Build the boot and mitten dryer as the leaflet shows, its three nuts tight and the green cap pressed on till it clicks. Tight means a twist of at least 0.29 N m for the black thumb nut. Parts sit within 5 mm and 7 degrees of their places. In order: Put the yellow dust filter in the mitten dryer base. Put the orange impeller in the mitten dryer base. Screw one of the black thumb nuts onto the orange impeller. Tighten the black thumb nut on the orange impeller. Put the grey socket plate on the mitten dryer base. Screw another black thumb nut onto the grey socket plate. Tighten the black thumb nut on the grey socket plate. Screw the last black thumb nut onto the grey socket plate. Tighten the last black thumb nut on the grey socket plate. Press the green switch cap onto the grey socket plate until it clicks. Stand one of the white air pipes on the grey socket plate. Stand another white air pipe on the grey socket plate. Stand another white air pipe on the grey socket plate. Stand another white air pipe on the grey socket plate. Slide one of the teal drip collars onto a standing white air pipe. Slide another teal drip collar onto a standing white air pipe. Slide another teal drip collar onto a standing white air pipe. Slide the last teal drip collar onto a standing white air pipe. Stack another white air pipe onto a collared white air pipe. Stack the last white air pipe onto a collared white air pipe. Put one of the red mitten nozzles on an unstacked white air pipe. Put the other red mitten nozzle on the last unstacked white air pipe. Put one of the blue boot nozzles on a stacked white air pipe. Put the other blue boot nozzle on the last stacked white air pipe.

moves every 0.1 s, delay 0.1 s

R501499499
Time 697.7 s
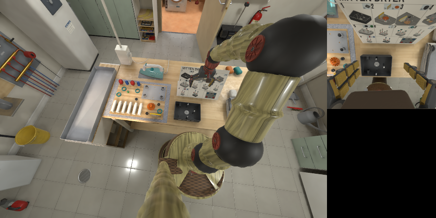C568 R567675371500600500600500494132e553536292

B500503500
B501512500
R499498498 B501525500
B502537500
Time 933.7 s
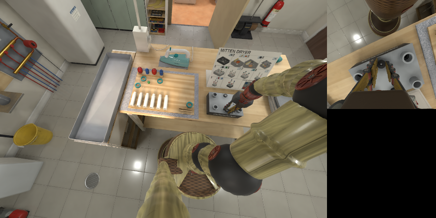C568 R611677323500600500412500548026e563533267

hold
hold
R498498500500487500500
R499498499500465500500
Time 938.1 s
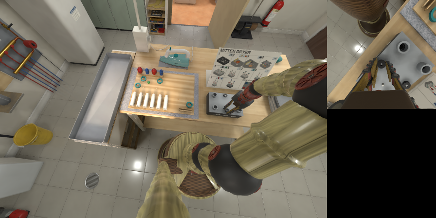C568 R611677323500600500445500583026e563533267

R499498499500552500500
R499498499500559500500
R499498499501560500500
R499498499501560500500
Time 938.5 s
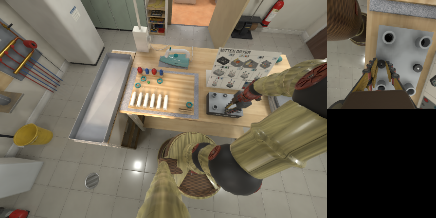C568 R611677323500600500518500598026e563533268

R499498499501560500500
R499498499501561500500
R499498500500561500500
R499498500500560499500
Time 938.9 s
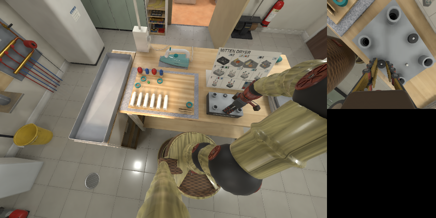C568 R611677322500600500579500561026e563533268

R499498500500560499500
R500498500501560499500
R500498500501560499500
R500498500501560499500
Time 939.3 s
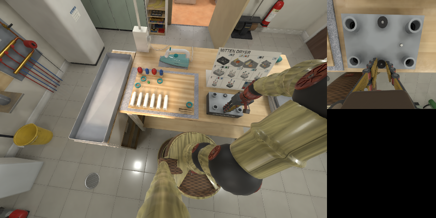C568 R611677323500600500598500483026e563533268

R500498500501560499500
R500498500500560499500
R501498500500560500500
R501498500500561500500
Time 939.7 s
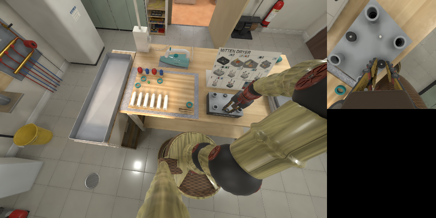C568 R611678323500600500544500410026e563533268

R501498500500561499500
R501498499500560499500
R501498499500560499500
R501499499500560500500
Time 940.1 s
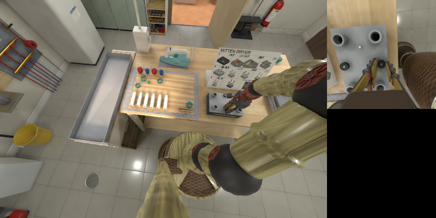C568 R611678323500600500473500404026e563533268

R501499499500560500500
R501499499500560500500
R501499499500560500500
R501499498500560500500
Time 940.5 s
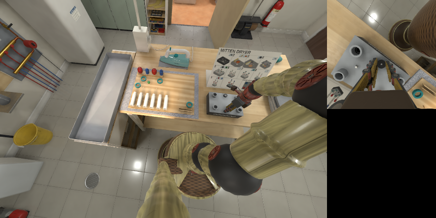C568 R611678323500600500406500465026e564533268

R500499498500560500500
R500499498500560500500
R500499498500548500500
R500498498500526500500
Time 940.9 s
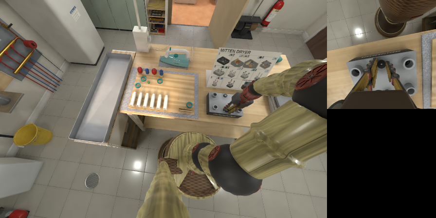C568 R611678323500600500409500542026e563533267

hold
hold
hold
R500498498500499500510
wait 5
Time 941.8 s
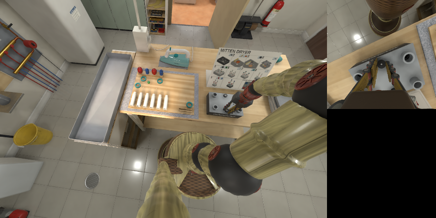C568 R611678323500600500412500548026e563533267

hold
hold
R499499500500500500500
hold
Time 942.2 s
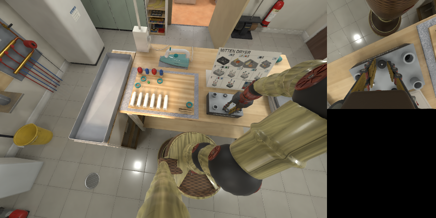C568 R611677323500600500412500548036e563533268

R499499499500488500500
R499499499500465500500
R499499499500447500500
R499498499500441500500
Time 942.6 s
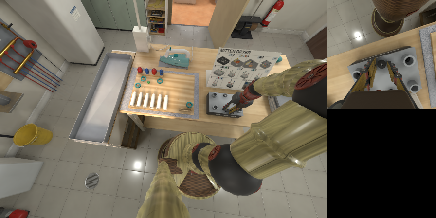C568 R611678323500600500405500530036e563533268

R499498499500440500500
R500498499500440500500
R500499499500440500500
R500499499500440500500
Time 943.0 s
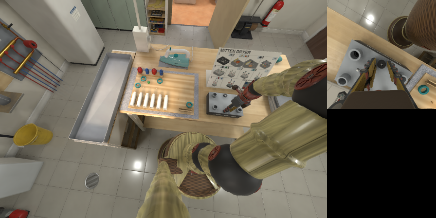C568 R611678323500600500419500441036e563533268

R499499499500440500500
R499498498500440500500
R499498498500440500500
R499498499500440500500
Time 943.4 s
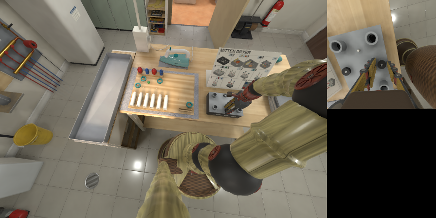C568 R611678322500600500490500401036e563533267

R500499500500440500500
R500499500500440500500
R500499499500440500500
R499498498500440500500
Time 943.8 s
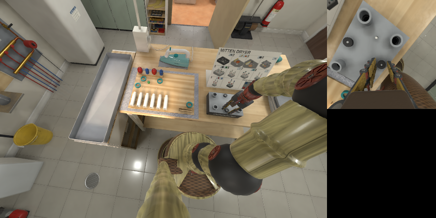C568 R611678323500600500559500419036e563533268

R499498498500440499500
R499498499500440499500
R499499500500439500500
R500499500500439500500
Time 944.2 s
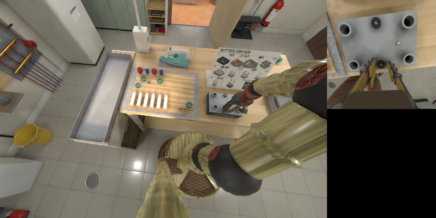C568 R611678323501600500600499500036e563533268

R500499499500440500500
R499498498500440500500
R499498498500440500500
R499498499500440499500
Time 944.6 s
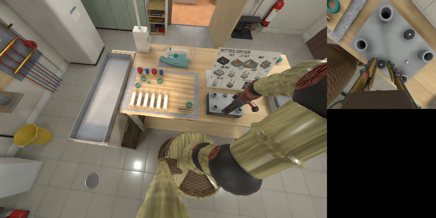C568 R611678323500600500574500567036e563533268

R500499500500440499500
R499499500500440500500
R499498499500440500500
R499498499500440500500
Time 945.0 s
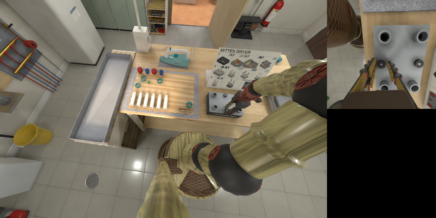C568 R611678323500600500490500599036e563533268

R499498499500453500500
R500499499500475500500
hold
hold
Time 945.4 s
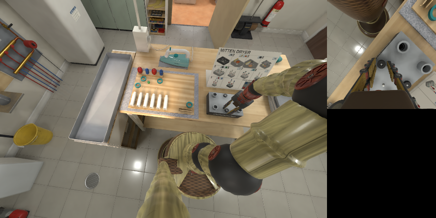C568 R611678323500600500441500581036e563533268

R499498499500500500464
hold
hold
hold
hold
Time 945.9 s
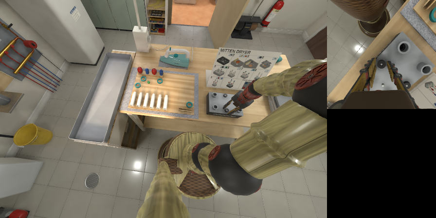C568 R611678323500600500440500580032e563533268

hold
hold
hold
hold
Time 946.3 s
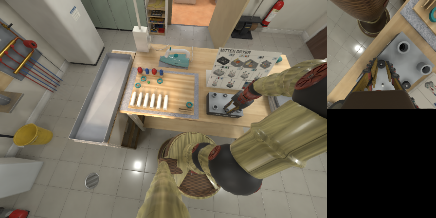C568 R611678323500600500440500580025e563533268

hold
R500499498500513500500
R500499498500535500500
R499499498500553500500
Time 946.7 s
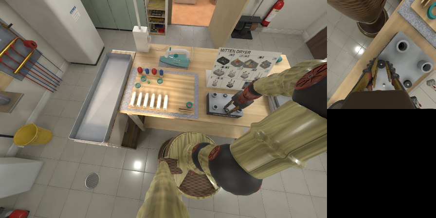C568 R611678323500600500457500590025e563533268

R499499499500559500500
R499499499500560500500
R499499499501560500500
R499499499501560500500
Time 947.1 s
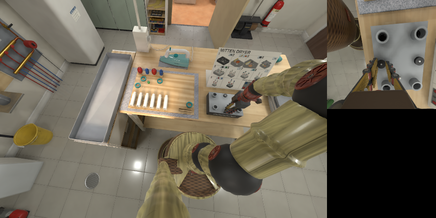C568 R611678323500600500538500593025e563533268

R499499499500560500500
R499499499500561500500
R499499499500561500500
R499499500500560500500
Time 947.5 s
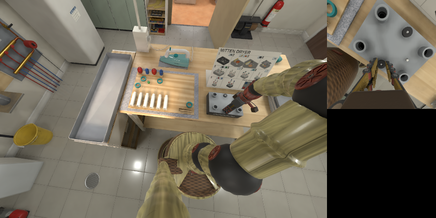C568 R611678323500600500594500534025e563533268

R499499500500560500500
R499499500501560500500
R499499500501560500500
R499499500500560500500
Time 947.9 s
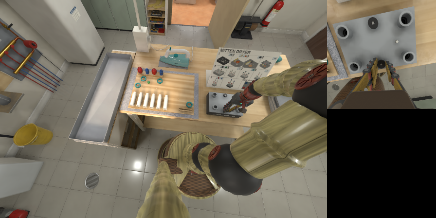C568 R611678323500600500588500453025e563533268

R500499500500560500500
R500499500500560500500
R500499500500560499500
R500499500500561499500
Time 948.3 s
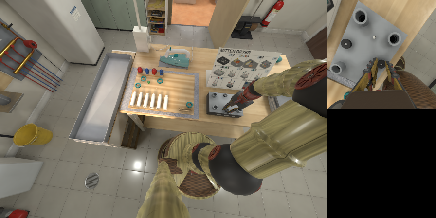C568 R611678323500600500534500406025e564533268

R500499500500561499500
R500499500500560500500
R501499500500560500500
R501499500500560500500
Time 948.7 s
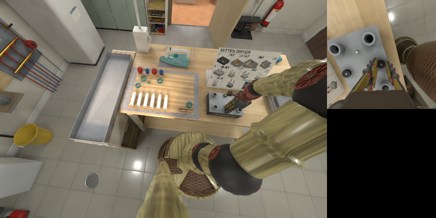C568 R611678323500600500444500417025e564533268

R501499499500560500500
R501499499500560500500
R501499499500560500500
R501499499500560500500
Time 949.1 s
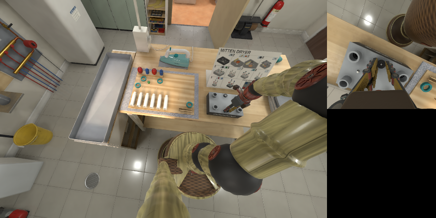C568 R611678323500600500401500486025e564533268

R500499499500560500500
R500499499500548500500
R500499499500526500500
hold
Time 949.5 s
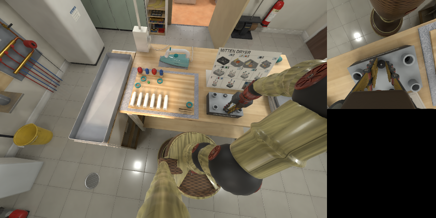C568 R611678323500600500411500546025e563533268

hold
hold
R500499498500500500511
hold
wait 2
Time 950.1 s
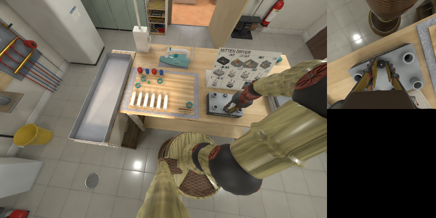C568 R611678323500600500412500548026e564533268

hold
hold
R499498500500487499500
R499498500500465499500
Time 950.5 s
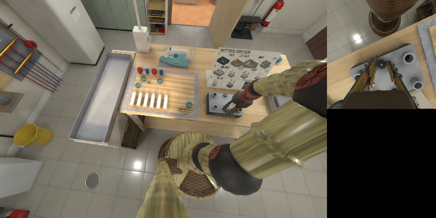C568 R611678323500600500412500547036e563533268

R499498499500448500500
R500499499500441500500
R500499499500440500500
R499499499500440500500
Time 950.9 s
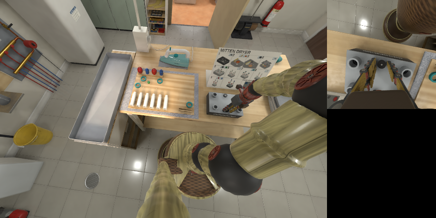C568 R611678323501600500402501479036e563533268

R499498499500440500500
R499498499500440500500
R500498499500440500500
R500499499500440500500
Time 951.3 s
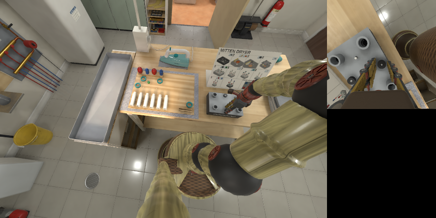C568 R611678323501600500450500413036e563533268

R500499499500440500500
R499499499500440500500
R499498499500440500500
R499498499500440500500
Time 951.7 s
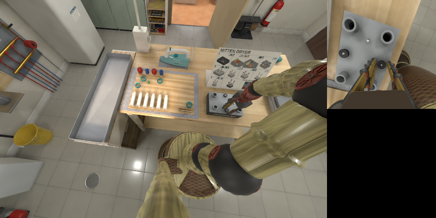C568 R611678323500600500531500405036e563533268

R500498499500440499500
R500499499500440499500
R499499499500439500500
R499499499500439500500
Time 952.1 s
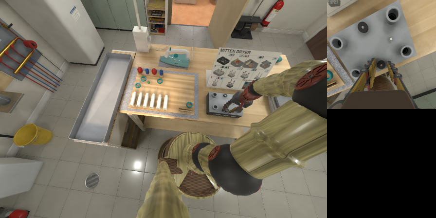C568 R611678323500600500595500469036e563533268

R499498499500440500500
R499498499500440499500
R499498499500440499500
R499499499500440500500
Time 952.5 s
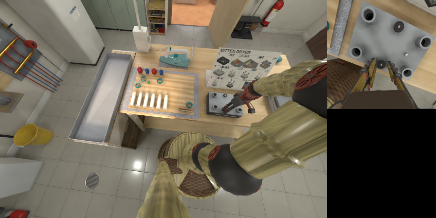C568 R611678323500600500591499541036e563533268

R500499499500440500500
R500499499500440500500
R500498499500440499500
R499498499500440499500
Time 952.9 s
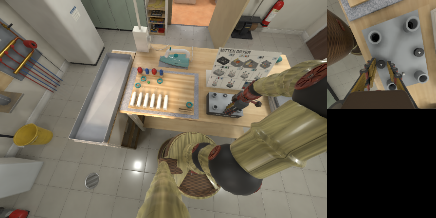C568 R611678323500600500531500595036e563533268

R499498499500440500500
R499499499500440500500
R500499499500453500500
R499499499500475500500
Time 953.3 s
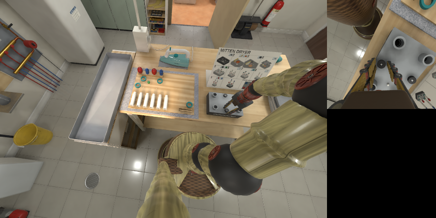C568 R611678323500600500446500584036e563533268

R499498499500492500500
hold
R499498499500500500464
R499499499500501500500
hold
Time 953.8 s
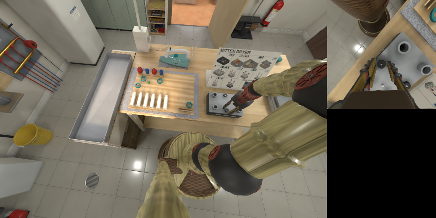C568 R611678323500600500440500580036e563533268

hold
hold
hold
hold
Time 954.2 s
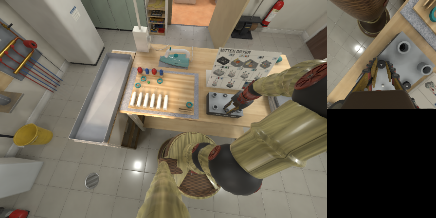C568 R611678323500600500440500580026e563533268

hold
R500498499500511500500
R500499499500532500500
R500499499500548500500
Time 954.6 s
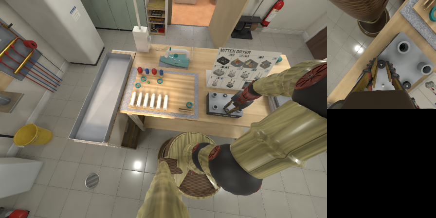C568 R611678323500600500444500583025e563533268

R499499499500554500500
R499499499500554500500
R499500499500555500500
R499500499500555500500
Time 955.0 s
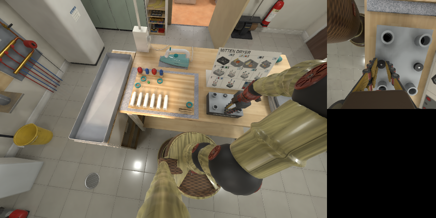C568 R611678323500600500520500598025e563533268

R499500499500555500500
R499500499500555500500
R499501499500555500500
R499501499500555500500
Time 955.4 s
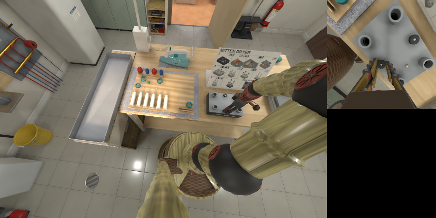C568 R611678323500600500582500557025e564533268

R499501500501554500500
R499502500501554500500
R499502500500555500500
R499502500500555500500
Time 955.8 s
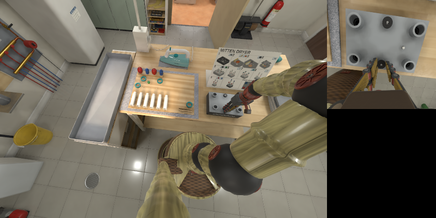C568 R611678323500600500600500494025e564533269

R500502500500555500500
R500503500501555500500
R500503500501555499500
R500503500501555499500
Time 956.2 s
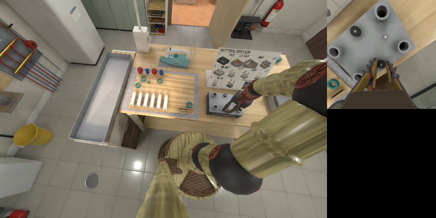C568 R611678323500600500561500421025e564533269

R500503500501555500500
R500503500501543500500
R500503500501523500500
hold
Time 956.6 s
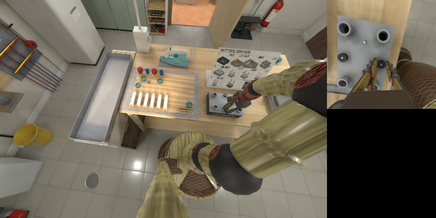C568 R611678323501600500503500400025e564533269

hold
hold
R500503500501516500500
R500503500501530500500
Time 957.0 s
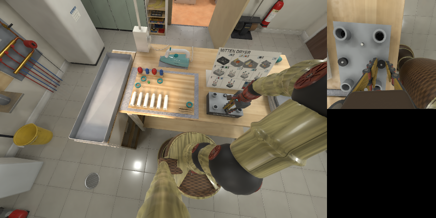C568 R611678323500600500496500400025e564533269

R501503500501526500500
hold
hold
hold
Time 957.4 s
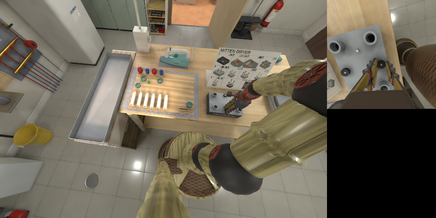C568 R611678323500600500467500405025e564533269

R501503500501516500500
R500503500501530500500
R500503499501526500500
hold
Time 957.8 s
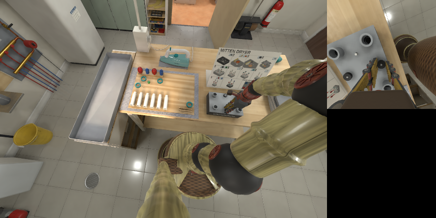C568 R611678323500600500449500414025e564533269

hold
hold
R501503499500516499500
R501503499500530500500
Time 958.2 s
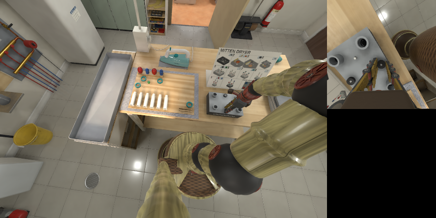C568 R611678323500600500440500420025e564533269

R501503499501526500500
hold
hold
R500503499500500499500
